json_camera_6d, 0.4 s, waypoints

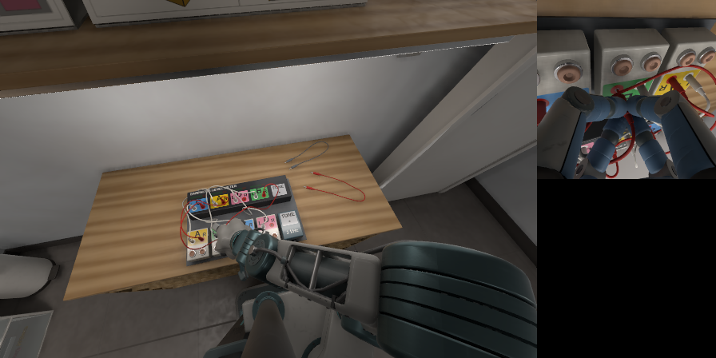R -148 182 605, -47 11 87, -73 -60 -32, 5, tips 0 -12 155, 13 0 159, 0 12 157, -10 0 158. Base. Head 78 60. Camera 696, 0 -50 -87
{"arm": {"position": [-0.148, 0.182, 0.605], "rotation": [-0.492, 0.789, -0.368, -0.730, -0.604, -0.320], "gripper": 0.005, "thumb": [0.000, -0.012, 0.155], "index": [0.013, 0.000, 0.159], "middle": [0.000, 0.012, 0.157], "ring": [-0.010, 0.000, 0.158]}, "base": [0.000, 0.000, 0.000], "head": [1.363, 1.048]}

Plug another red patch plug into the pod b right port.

{"arm": {"position": [-0.148, 0.187, 0.614], "rotation": [-0.492, 0.789, -0.367, -0.730, -0.604, -0.319], "gripper": 0.000, "thumb": [0.000, 0.014, 0.136], "index": [-0.033, 0.000, 0.118], "middle": [0.000, -0.031, 0.119], "ring": [0.034, 0.000, 0.118]}, "base": [0.000, 0.000, 0.000], "head": [1.362, 1.048]}
